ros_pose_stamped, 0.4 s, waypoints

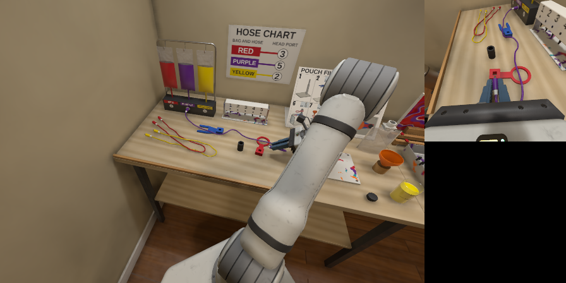R 407 -363 64, 53 56 -63, 72 -70 -1, 12. Base. Camera -2 117 649, 65 -29 -70, -41 -91 0
pose: {position: {x: 0.4066, y: -0.3626, z: 0.0636}, orientation: {x: -0.832, y: -0.350, z: -0.394, w: 0.174}}
gripper: {position: 0.0119}
base: {forward: 0.0000, left: 0.0000, turn_left: 0.000}

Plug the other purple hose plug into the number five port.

pose: {position: {x: 0.4132, y: -0.4084, z: 0.0583}, orientation: {x: -0.871, y: -0.216, z: -0.419, w: 0.135}}
gripper: {position: 0.0002}
base: {forward: 0.0003, left: 0.0000, turn_left: 0.000}
